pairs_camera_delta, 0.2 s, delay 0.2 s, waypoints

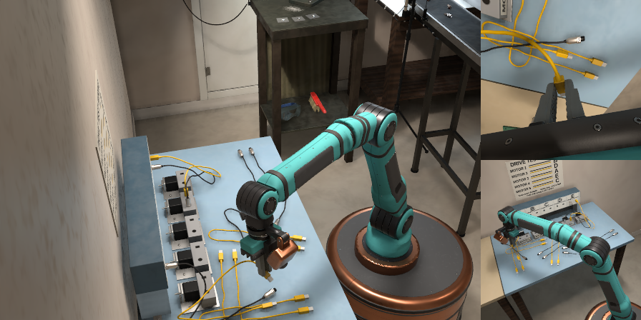R 66 295 1488, 11 87 49, 74 -40 54, 14. Base. Camera 1283, -4 -81 -59

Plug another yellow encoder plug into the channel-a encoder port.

position x=-26 y=-21 z=+13 rotation rx=+0.1 ry=+15.1 rz=+15.0 grip=-13 | base forward=+1 left=+1 turn_left=+0.0
